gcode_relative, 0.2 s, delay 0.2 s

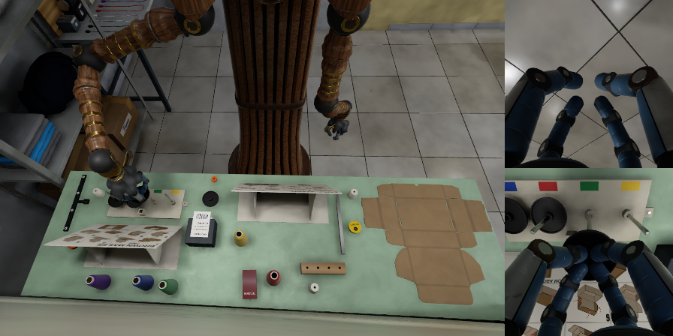R 511 -541 945, 0 0 -100, 70 71 0, 12, tips 0 -16 177, 16 0 177, 0 15 176, -15 0 176. L -177 441 426, 0 0 -100, 0 -100 0, 30, tips 0 24 178, 25 0 179, 0 -25 179, -25 0 179. Base. Camera 908 17 1975, -46 -7 -89, -6 100 -5

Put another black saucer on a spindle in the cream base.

T1 G91 G1 X-3.9 Y0.2 Z-11.6 A0.0 B0.0 C0.0 S0.0
T2 G91 G1 X-0.3 Y0.0 Z-0.1 A0.0 B0.0 C0.0 S30.2
